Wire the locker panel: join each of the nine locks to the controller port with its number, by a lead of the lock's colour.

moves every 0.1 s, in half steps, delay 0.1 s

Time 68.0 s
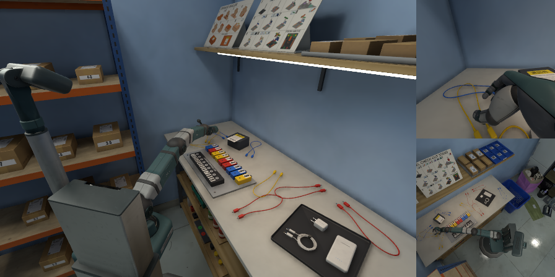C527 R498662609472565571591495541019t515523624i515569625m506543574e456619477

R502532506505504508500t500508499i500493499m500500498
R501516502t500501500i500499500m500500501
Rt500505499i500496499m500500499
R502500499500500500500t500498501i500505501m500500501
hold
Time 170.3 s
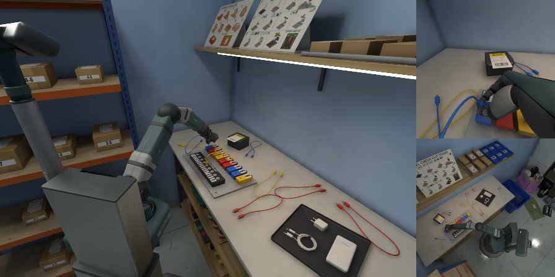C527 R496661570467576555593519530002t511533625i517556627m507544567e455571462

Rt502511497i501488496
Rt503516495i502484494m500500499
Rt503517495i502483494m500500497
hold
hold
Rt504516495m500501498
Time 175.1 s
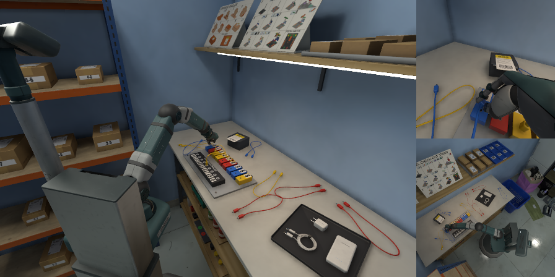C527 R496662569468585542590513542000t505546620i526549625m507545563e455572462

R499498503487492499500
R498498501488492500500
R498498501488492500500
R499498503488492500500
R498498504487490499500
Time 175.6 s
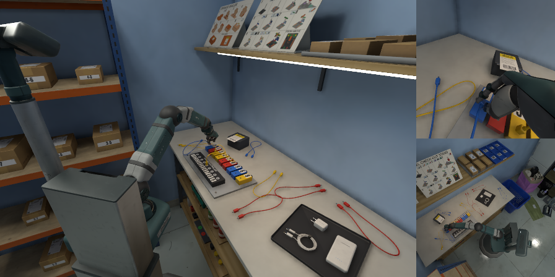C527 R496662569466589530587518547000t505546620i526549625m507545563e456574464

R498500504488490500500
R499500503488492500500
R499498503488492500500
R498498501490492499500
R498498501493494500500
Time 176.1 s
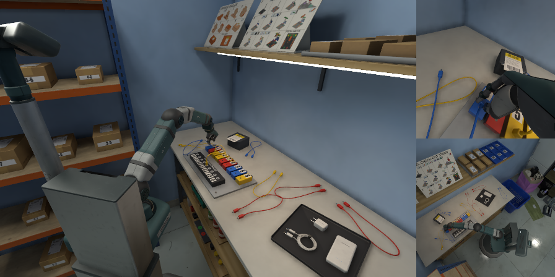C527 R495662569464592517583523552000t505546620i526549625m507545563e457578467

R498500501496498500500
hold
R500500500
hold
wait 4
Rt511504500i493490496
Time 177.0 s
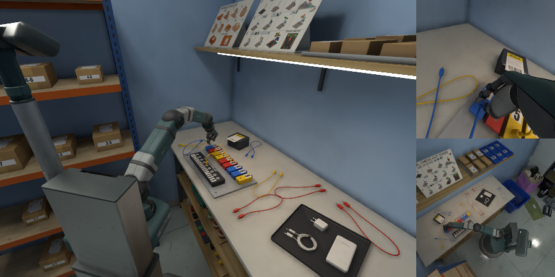C527 R495662569463592513581525553000t505547620i526549625m507545563e457580468

Rt511502501i492492497
Rt512501501i494492496
hold
Ri501490496
Rt513510499i501491497
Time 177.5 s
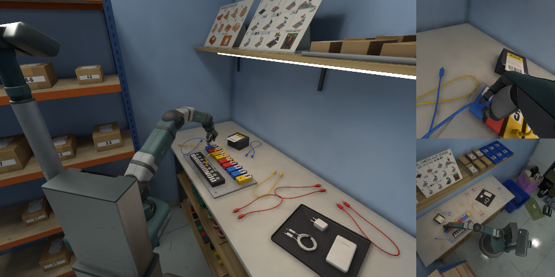C527 R495662569463592513581525553000t503536623i517553626m507545563e457580468

Rt509511498i501491497
Rt506511498
hold
hold
Rm500500501
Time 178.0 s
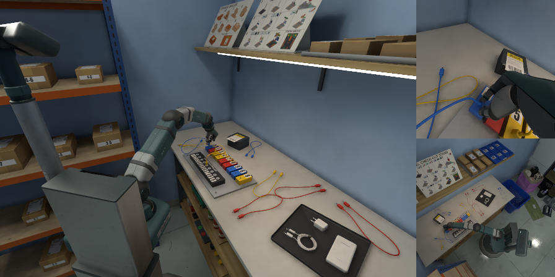C527 R495662569463592513581525553001t507534624i517555626m507545563e457580468

hold
Rt506510498i501490497
hold
Rt507509498i501491497m500499501
Rm500499502
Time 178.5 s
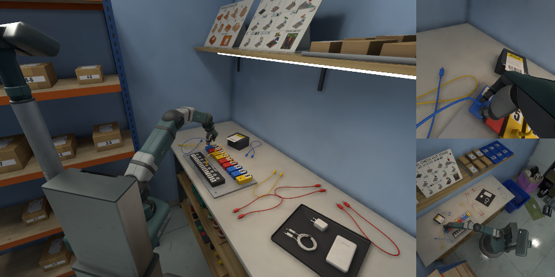C527 R495662569463592513581525553001t507534624i517555627m507545564e457580468

hold
Rt506509499m500500502
hold
Ri501492498
Rm500500501
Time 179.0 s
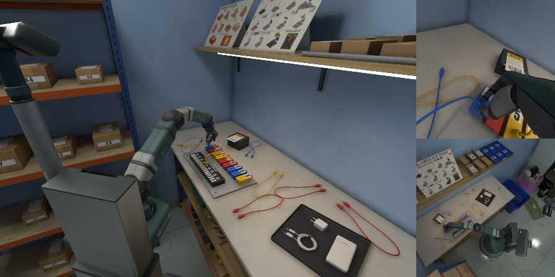C527 R495662569463592513581525553001t508533625i517555626m507544566e457580468

Rt505509498
hold
hold
Rt505511497i501490497m500500501
Rt503516495i501487496m499500500
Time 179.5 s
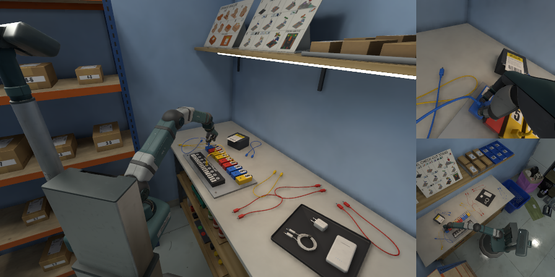C527 R495662569463592513581525553001t508533625i517555627m507544567e457580468

Rt502520493i502484494m500500498
Rt503519494m500500497
Rt505516495i503483494m500500497
Rm500501497
hold
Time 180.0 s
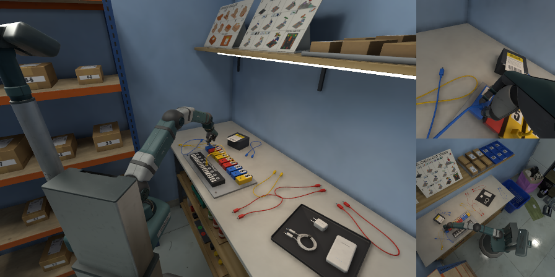C527 R495662569463592513581525553000t502537623i517552626m506544565e457580468

Ri502487495
hold
hold
Rt515514498i500487495
hold
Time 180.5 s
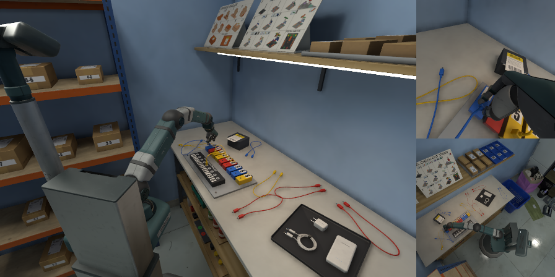C527 R495662569463592513581525553000t501538622i520550625m506545563e457580468

R498500501t515516496i500484493
R496498505500498500500t515519495i502483493
R495500508i501484493
R496504505t514519495i500483493
R498506501t517520495
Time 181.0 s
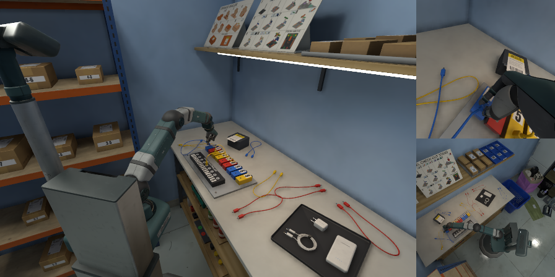C527 R494662570463592512581525553000t500537623i517549625m506545563e457581468

R500506500t516512499i501495498
R502506499m500499502
R503508501t516518497i501488495m500499503
R503506501503500498500t514522494i503479491m500500501
R503504498514498491500t511522493
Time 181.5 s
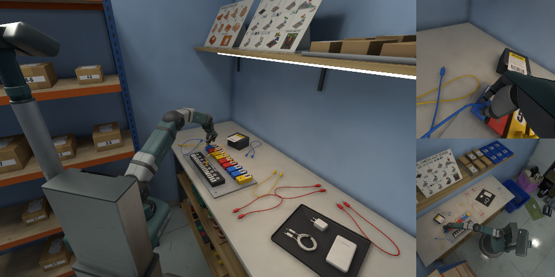C527 R495664570463592513581525554000t504537624i518553626m506544565e457582469

R503500498520496487500
R502498496522494486500
R505500497519496488500m500500498
R507502496
R507502496
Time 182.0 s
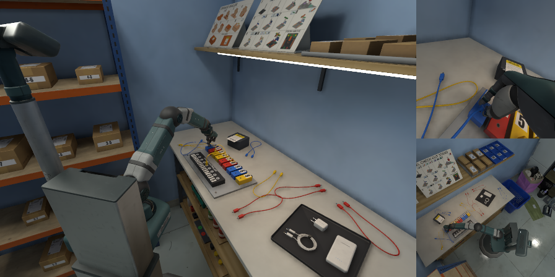C527 R496664570472592527580507559000t499538623i517549625m506545563e456575465

R504502495500500500500t517509500i501496499m500500502
R500500496t517507501i500499500m500499504
R496500498t517506501i500501500m500499506
R494500502t516523494i503481491
R496500505t511524493i504476489m500500499
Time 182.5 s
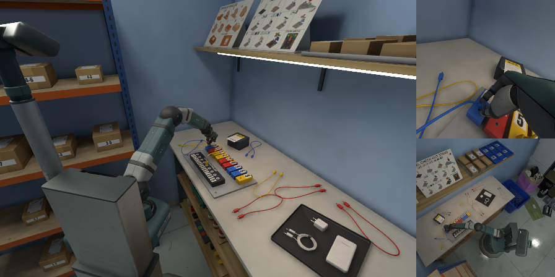C527 R496664569473592527581507559000t506535625i517555627m506544567e456575464

R499500506t507524493i504475490
Rm500500497
Rt513523493i503480491m500500497
Rt517504502i499504502m500500499
Rm500500504
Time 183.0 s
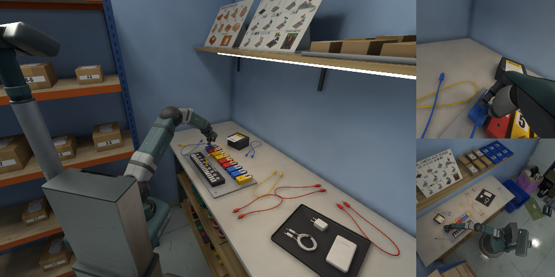C527 R496664570473592527580507559000t496541621i518544623m506544564e456575465

Rm500500507
Rt515524493i503479490m500500504
Rt508526491i504475489m500500498
Rt505526491m500500497
Ri503477490m500500497
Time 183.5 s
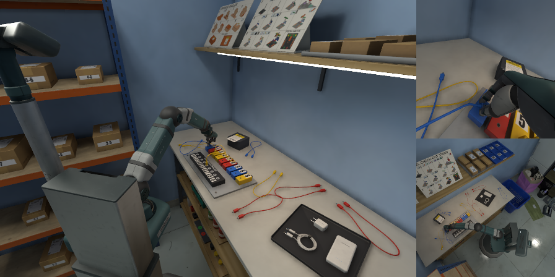C527 R496664570473592527580507559000t505535625i518553626m506544569e456575465

Rm500500497
Rt518504502i499503501m500501498
Rt519499504i498507503m500500502
Rm500499505
Rm500499506
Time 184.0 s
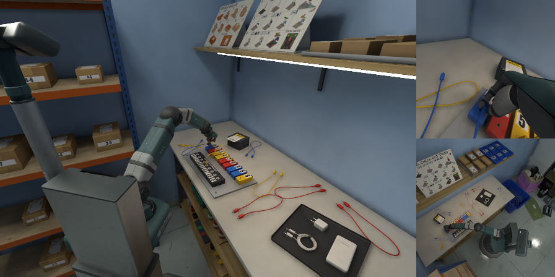C527 R496664570473592527580507559000t496542621i518544623m506544567e456575465

Rm500500505
Rt512525493i504477490m500500499
Rt504527491i505474489m500500497
Rt502527491
Rm500500497
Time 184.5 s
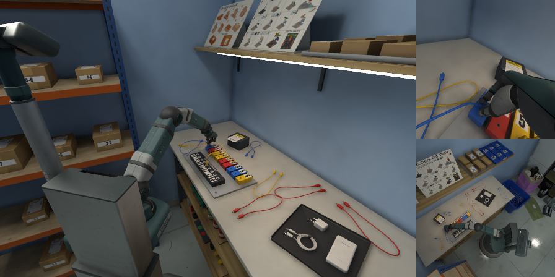C527 R496664570473592527580507559000t503535625i517551626m506544569e456575465

hold
Rt519501503i499508503
Rm500499502
Rm500499504
Rm500500505
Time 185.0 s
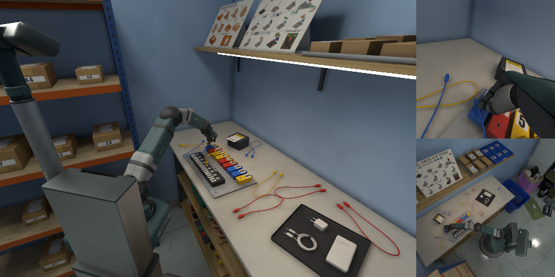C527 R496664570473592527580507559000t507547622i519541622m506544568e456575465

Rm500500504
Rm500500503
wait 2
Rm500500501
Rt507495502
hold
Ri499509503
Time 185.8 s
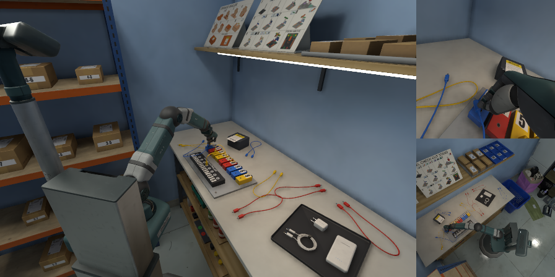C527 R496664570473592527580507559000t507547622i519542622m506544574e456575465

Rt506495502
Ri500509503
hold
hold
Rt505495502
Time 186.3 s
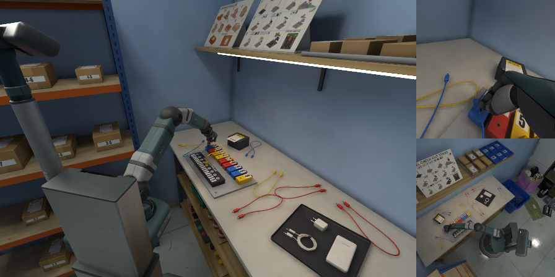C527 R496664570473592527580507559000t508547622i519542622m506544574e456575465

Ri500509503
hold
Ri501509503
Rt504496501
hold
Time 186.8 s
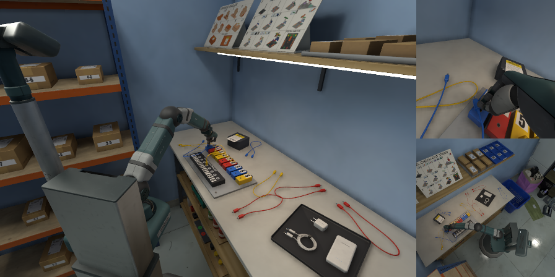C527 R496664570473592527580507559000t508546622i519542623m506544574e456575465

hold
hold
Rt503497501i501508503
hold
Rm500500499
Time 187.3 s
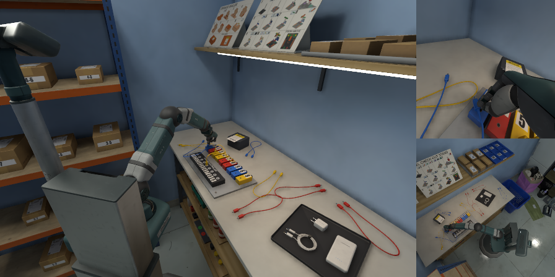C527 R496664570473592527580507559000t509545622i520544623m506544574e456575465

Rt502498501
Ri501503501
Rt502499501i501501501m500500499
hold
Rt502501500i501500500m500500499
Ri501499500m500500498
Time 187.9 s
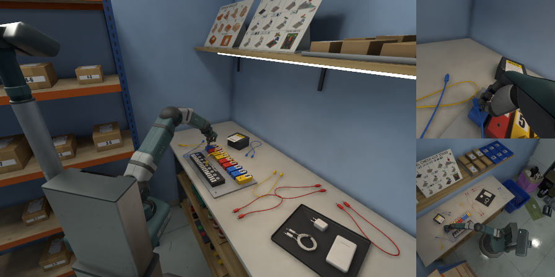C527 R496664570473592527580507559000t510544623i521548625m506544573e456575465

R501494494t502497501i500502501m500500499
R504486488t502487501i499511502m500500501
R506474480500502500500t502481501i498519501m500500503
R506464475t501483501i497520501
R505458473500502500500t501490501i497513499
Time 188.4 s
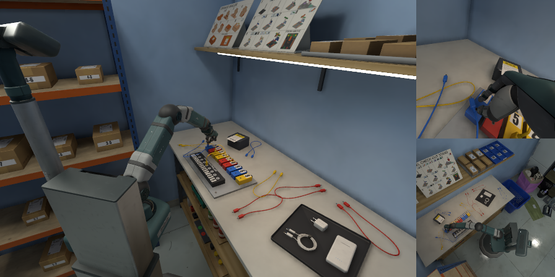C527 R496661568473592527581507558000t512535624i521557627m506544573e455572463

R503456475500502500500t501496500i498506499
R501462478t502499500i498501499
R499472484i498500499
R500486493
R501496497i499500500
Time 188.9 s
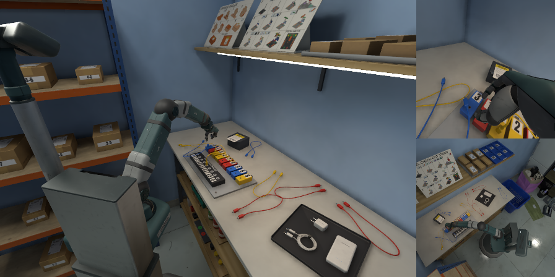C527 R497651561474592528582506557016t514525624i517569625m506544574e454564456

Rt501500500i499500500
hold
Ri499500500
R501504502501502502500
R499506503505506504500
R497510507510510505500
R496514509514514508500
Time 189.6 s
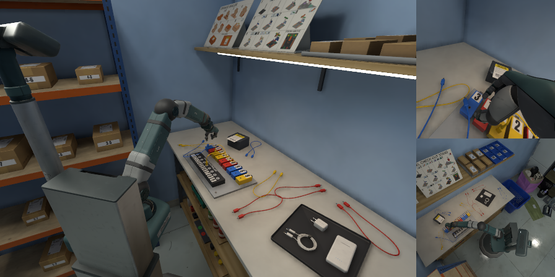C527 R497651562473592529583507555017t514525624i515569626m506544574e453564456

R496520509515516509500
R495520510518516510500
R496520512518516510500
R496520512518516510500
R496522512519516512500
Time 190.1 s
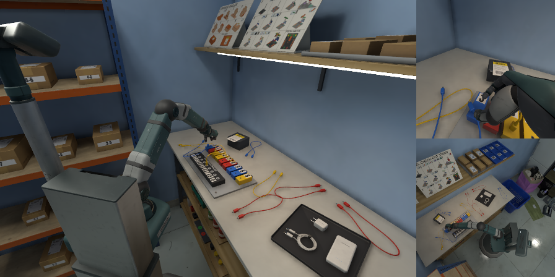C527 R496656565471584547590506544017t514525624i515569626m506544574e453566458

R496522509519516512500
R496520509519514512500
R495522510519514512500
R497528511516512511500
R498534508514510510500
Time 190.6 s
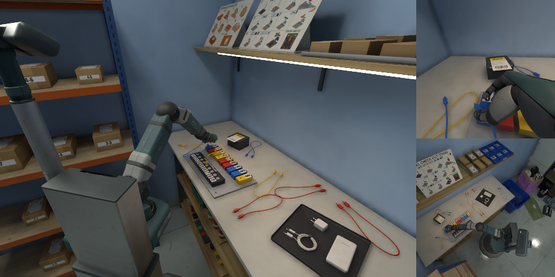C527 R495661569471570565594510532017t515525624i515569626m506544574e454569461

R499530506509506506500
R498526501504502502500
R500516500
R500506500
hold
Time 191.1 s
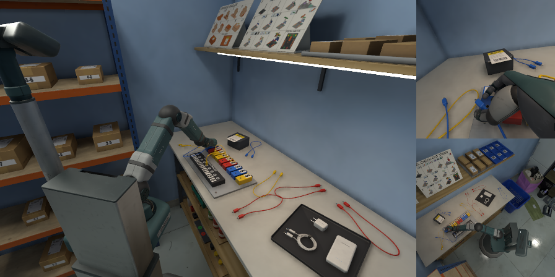C527 R494668570471564571595512528016t515525624i516569625m506544574e455574464

hold
Ri499501500
hold
hold
Ri499501500
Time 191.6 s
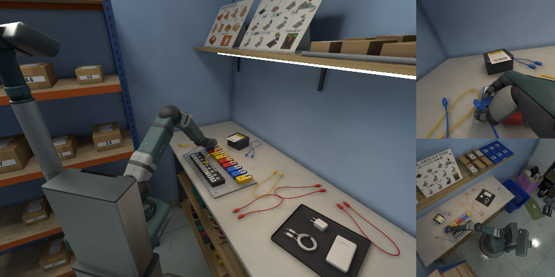C527 R494668570471564571595512528016t515525624i516568625m506544574e455574464

Rt501502500i499499500
Rt501504500i500496500
hold
R497502499t500504500i500495500
R497502499t500503500i500495500
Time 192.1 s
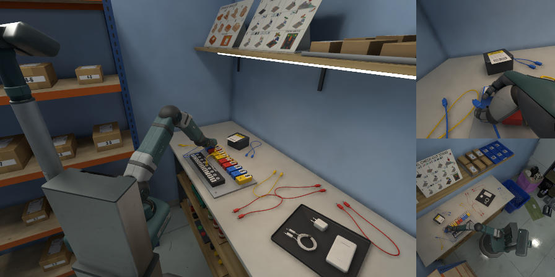C527 R494668570471564571595512528013t515527624i515567625m506544574e455574464

Rt500503500i500495500
Rt500503500i500494500
Rt500503500i500493499
Rt499504500i500493499
Rt500504500i501494500
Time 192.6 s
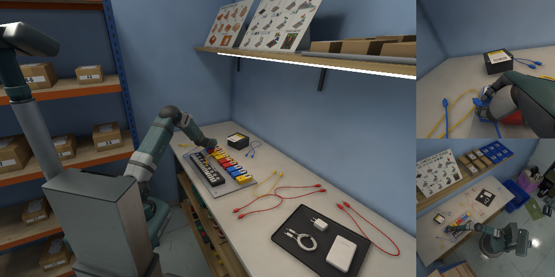C527 R494668570471564571595512528005t516532624i516560626m506544574e455574464

Rt500501500i500498500
Rt501507498i501493497m500500498
Rt502511496i502490495m500500497
Rt501506498i501495498m500500497
Rt500507498i501494498m500500497
